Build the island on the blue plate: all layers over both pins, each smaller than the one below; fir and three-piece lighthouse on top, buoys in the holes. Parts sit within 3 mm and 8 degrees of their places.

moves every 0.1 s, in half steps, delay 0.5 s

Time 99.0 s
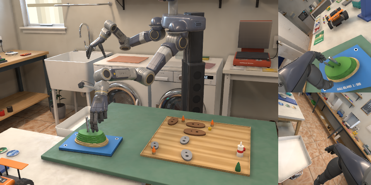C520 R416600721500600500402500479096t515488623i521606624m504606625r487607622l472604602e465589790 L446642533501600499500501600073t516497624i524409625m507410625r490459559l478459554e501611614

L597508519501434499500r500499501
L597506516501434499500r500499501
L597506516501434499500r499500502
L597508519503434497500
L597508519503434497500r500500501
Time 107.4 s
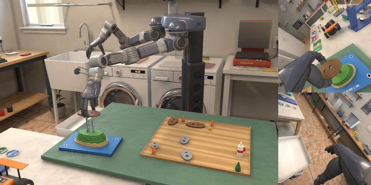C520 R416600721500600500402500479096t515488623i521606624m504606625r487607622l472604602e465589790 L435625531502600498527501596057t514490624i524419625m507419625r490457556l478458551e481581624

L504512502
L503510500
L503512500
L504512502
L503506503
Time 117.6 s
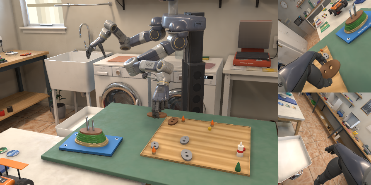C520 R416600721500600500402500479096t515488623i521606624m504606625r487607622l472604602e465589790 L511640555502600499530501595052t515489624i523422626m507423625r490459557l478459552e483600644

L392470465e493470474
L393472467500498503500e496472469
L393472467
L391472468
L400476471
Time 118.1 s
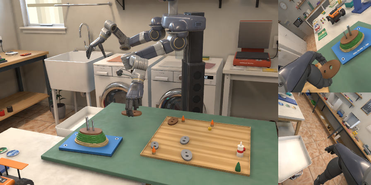C520 R416600721500600500402500479096t515488623i521606624m504606625r487607622l472604602e465589790 L480632545503600499529500596052t515489624i523422626m507423625r490457556l478459551e479591645

L415484474
L442504482
L468522491500498503500
L487518498
hold
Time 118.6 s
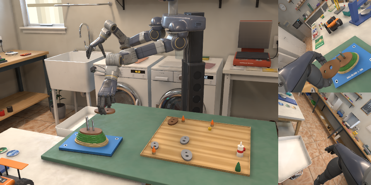C520 R416600721500600500402500479096t515488623i521606624m504606625r487607622l472604602e465589790 L446624535502600499528500596052t515489624i523422626m507423625r490457556l478459551e479582632

hold
Lt499483498i500505499
L504500502
hold
L503500500500502500500
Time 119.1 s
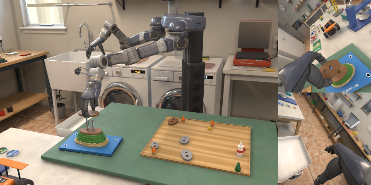C520 R416600721500600500402500479096t515488623i521606624m504606625r487607622l472604602e465589790 L435626531502600499527501596052t515489624i523422626m507423625r490457556l478459551e481581624

L504504496500508500500
L504508496500508500500
L504510499
L501512501
L503512503
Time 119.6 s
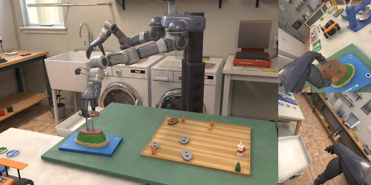C520 R416600721500600500402500479096t515488623i521606624m504606625r487607622l472604602e465589790 L435626531501600499528501596052t514489624i524422625m507423625r490457556l478459551e481582625

L504508502
hold
Lt501483499
L501498501
Le499492499
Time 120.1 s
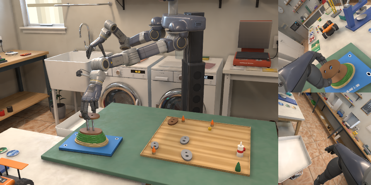C520 R416600721500600500402500479096t515488623i521606624m504606625r487607622l472604602e465589790 L435629530502600499531501595052t514489624i524422625m507423625r490457556l478459551e481583624

hold
hold
hold
hold
hold
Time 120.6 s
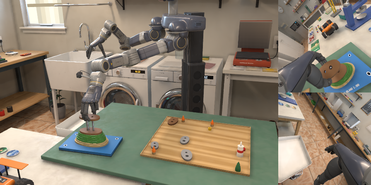C520 R416600721500600500402500479096t515488623i521606624m504606625r487607622l472604602e465589790 L435630530502600499531501595052t515489625i524422625m507423625r490457556l478459551e482583624

L504498504
hold
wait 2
L504520502
L504542502
L504556502
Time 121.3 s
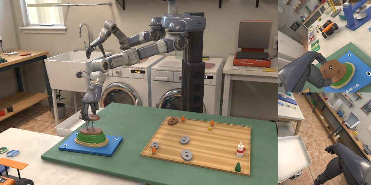C520 R416600721500600500402500479096t515488623i521606624m504606625r487607622l472604602e465589790 L435630530502600499531501595052t515489625i524422625m507423625r490457556l478459551e481582624

L501556501
L501544501
L504528502
L504514502
hold
hold
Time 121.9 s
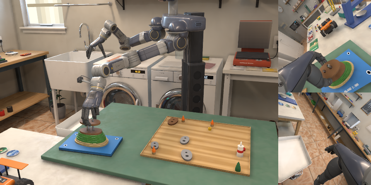C520 R416600721500600500402500479096t515488623i521606624m504606625r487607622l472604602e465589790 L435638530502600499531501595052t515489625i524422625m507423625r490457556l478459551e482587624

hold
Lt500491499i500503500m499506499
Lt500499500i500500501m500501500
Lt500502500i500498500m500499500
L503494503t500503500i500497500m500497500
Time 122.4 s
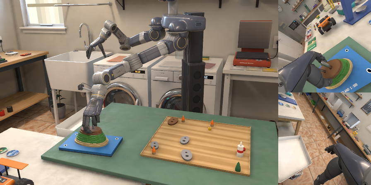C520 R416600721500600500402500479096t515488623i521606624m504606625r487607622l472604602e465589790 L435646530502600499531501595053t515490625i524421625m506423625r490457556l478459551e484590623

L503474503t500503500i500496499m500496500
L504450502t500503500
L511430506500496500500t499500500i500497500m500495500r500501502l500501501e486468515
L526424514500490500500t500499500r500502504l500501503
L552444529500480500500t500498500r500501503l501502506
L577474541499470499500r500501506
L593502551500464497500e491530572
L603518553501460499500l500500502e499534571
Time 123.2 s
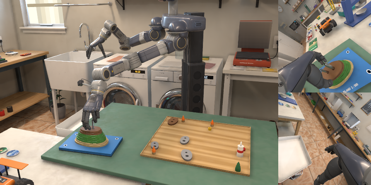C520 R416600720500600500402500479096t515488623i521606624m504606625r487607622l472604602e465589790 L436636531502600499530501595061t515494625i524417625m507418625r490457556l478459551e482586625

L606526553501458499500r500500502l500500502e505536565
L604526554501456499500r500500502e511538560
L604526554501456499500l500500502e514538555
L606526553501458499500r500500502e517536549
L607526555500458497500r500501501e519534545
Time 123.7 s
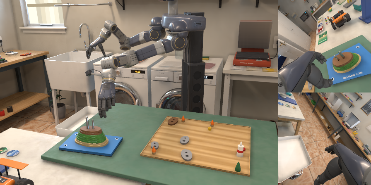C520 R416600721500600500402500479096t515488623i521606624m504606625r487607622l472604602e465589790 L454630540502600499506501600062t515492625i524415625m507415625r490459563l479461557e479588639

L606526553500458497500e519530542
L604526554501458499500e520528538
L606526553501456499500e521524532
L606526553500456500500e521522530
L604526554500458500500e518520527
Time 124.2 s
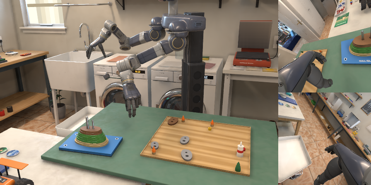C520 R416600721500600500402500479096t515488623i521606624m504606625r487607622l472604602e465589790 L485638557502600500463501593062t515492625i524415625m507415625r490459566l478461560e483600659

L603526553501458499500e516518521
L603526553501458499500e515516514
L596530548501462499500e513514512
L583534542501468499500e512514508
L554538527500478500500
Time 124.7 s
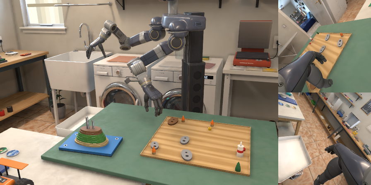C520 R416600721500600500402500479096t515488623i521606624m504606625r487607622l472604602e465589790 L513645572501600500429501571062t515492625i524415625m507415625r490460566l478461560e488607668

L528538513500488500500
L510524505
hold
L501500499
hold
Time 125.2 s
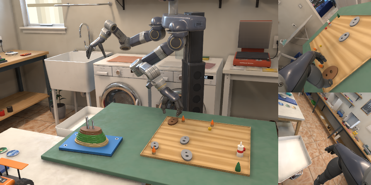C520 R416600721500600500402500479096t515488623i521606624m504606625r487607622l472604602e465589790 L535653583501600501411500546062t515492625i524415625m507415625r490460566l478461560e491610671

hold
hold
L501500499
hold
L501500499
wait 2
L502518506
L501536510
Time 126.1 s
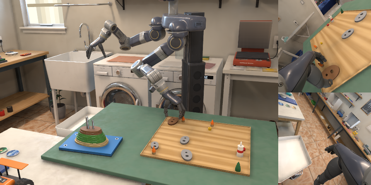C520 R416600721500600500402500479096t515488623i521606624m504606625r487607622l472604602e465589790 L537657584501600501410500543062t515492625i524415625m507415625r490460566l478461560e493612671

L501536507
L503526503
L503514500
hold
Lt500499500
hold
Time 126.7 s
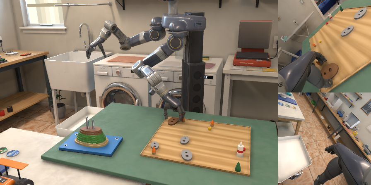C520 R416600721500600500402500479096t515488623i521606624m504606625r487607622l472604602e465589790 L537663585501600501410501543062t515492625i524415625m507415625r490460566l478461560e495613673

Lt500496500i500504500m500504500
Li500505500m500505500
Li500505500
Lt500495500i500505500m500505500
Li500505500m500505500
Li500505500m500505500
Li500505500m500505500
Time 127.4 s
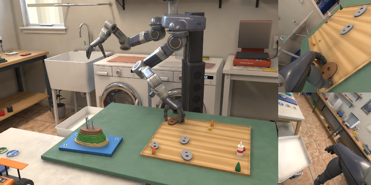C520 R416600721500600500402500479096t515488623i521606624m504606625r487607622l472604602e465589790 L537664585501600501410501543060t515492625i524419625m507416625r490460566l478461560e495614674

Lt500495500i500505500m500505500
Li500505500m500505500
Lt499500500i500506500m500505500
Lm500505500
Li499507500m500506500
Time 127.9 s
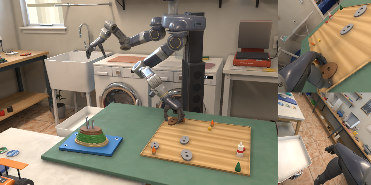C520 R416600721500600500402500479096t515488623i521606624m504606625r487607622l472604602e465589790 L537664585501600501410501543054t515491625i524425625m507420625r490460566l478461560e495614674

Li499507500m499500500
Lt500499500i499508500
L497504503503502500500i500509499
Lt501496500i499506498m500503499
L499506501t501491500i499508498m500506499r500499498l501500499
Lt501485499i498510497m500508498r500500497l501500497
L499500501t501483499i499511498
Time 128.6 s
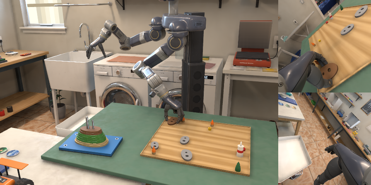C520 R417600721500600500402500479096t515488623i521606624m504606625r487607622l472604602e465589790 L537664585502600500410501543049t515492625i524428627m506427626r490460566l478461560e496614674

L497478500m500507498r500500497l501500497
L493454495501502501500i499511498r500500497l501500497
L468442483500512500500r500500497
L441442470500524500500e479478492
L416452457500534500500r500500497l500500498e478478487
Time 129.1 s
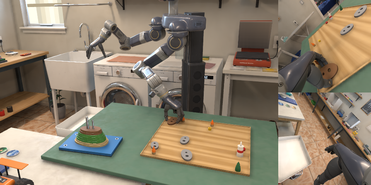C520 R416600721500600500402500479096t515488623i521606624m504606625r487607622l472604602e465589790 L537664585502600501410502544047t515491625i524430626m506429625r490460564l479461559e496614674

L401462446500540500500e481482482
L396466443500542500500e482482476
L396466443500540503500t502483498i498509497r499499498l500499499e479478473
L394466444500540503500e478476469
L396466446499542501500e477474465
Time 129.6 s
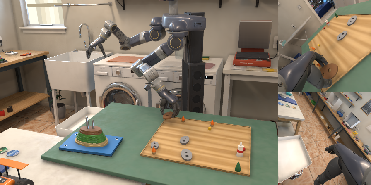C520 R417600721500600500402500479096t515488623i521606624m504606625r487607622l472604602e465589790 L529653582502600501415501552046t514491625i525431626m506429625r491460560l480461554e492610672

L396466446499542501500i499510498r500498499l500499499e477472462
L394466444499542501500e477468456
L394466444500542503500e479464452
L396466446500542503500e482464447
L396466446499542501500e485462444
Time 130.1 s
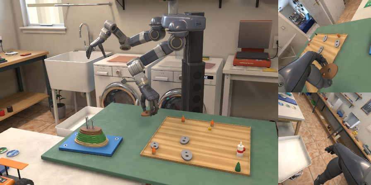C520 R416600721500600500402500479096t515488623i521606624m504606625r487607622l472604602e465589790 L501643567502600501440500580046t515491624i524431626m506429625r490460557l479460552e486604665

L396466446499542501500e487458437
L396466446500542503500e491456430
L396466446500540503500e498454422
L402470450500538503500e505456418
L415478455500534503500e513460421
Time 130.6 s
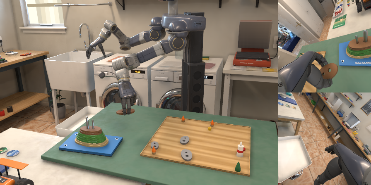C520 R416600721500600500402500479096t515488623i521606624m504606625r487607622l472604602e465589790 L468632550503600500481500598046t515491624i524431626m506429625r490458556l478459551e479593649

L441502470500524503500
L465520485500514503500
L486520496
hold
L503500503500500503500
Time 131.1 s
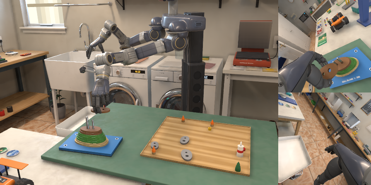C520 R416600721500600500402500479096t515488623i521606624m504606625r487607622l472604602e465589790 L440623535503600499518500598046t515491624i524431626m506429625r490458556l478459551e479580628

hold
hold
hold
hold
hold
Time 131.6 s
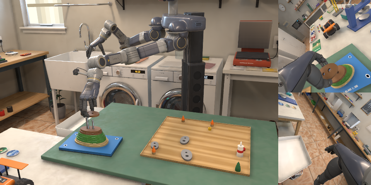C520 R416600721500600500402500479096t515488623i521606624m504606625r487607622l472604602e465589790 L433626531503600499527500596046t515491624i524431626m506429625r490458556l478459551e481580624

L503496503
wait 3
L499498496500498500500
L496500490500494500500
L501506492
L503514500
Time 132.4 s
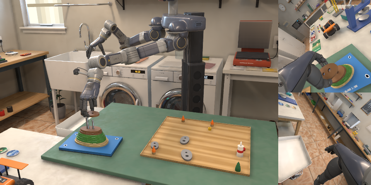C520 R416600721500600500402500479096t515488623i521606624m504606625r487607622l472604602e465589790 L433626531502600499527500596046t515491624i524431626m506429625r490458556l478459551e481580624

L503516503
L503514503
hold
L503500500
hold
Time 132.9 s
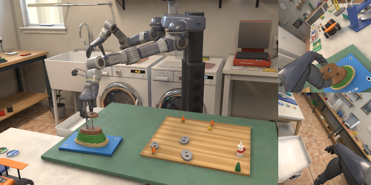C520 R416600721500600500402500479096t515488623i521606624m504606625r487607622l472604602e465589790 L432627530502600499525500597046t515491624i524431626m506429625r490458556l478459551e482580621

L504498502
hold
hold
L503516503
L503536503
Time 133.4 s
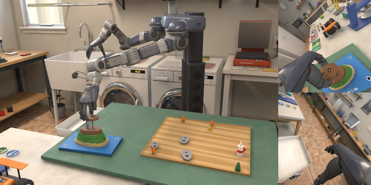C520 R416600721500600500402500479096t515488623i521606624m504606625r487607622l472604602e465589790 L432630530502600499525500597046t515491624i524431626m506429625r490458556l478459551e482582621

L503548500
L503548500
L503538503
L503522503
L504510502
hold
